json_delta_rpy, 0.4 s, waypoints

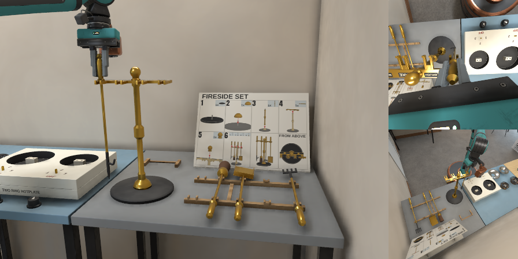R 551 -337 373, -15 -4 -99, -26 96 0, 18. Base. Camera -295 -881 425, 93 29 -23, 29 -96 -2

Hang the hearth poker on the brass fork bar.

{"arm": {"position": {"x": -0.3, "y": 0.3, "z": -0.4}, "grip": 0.31}}
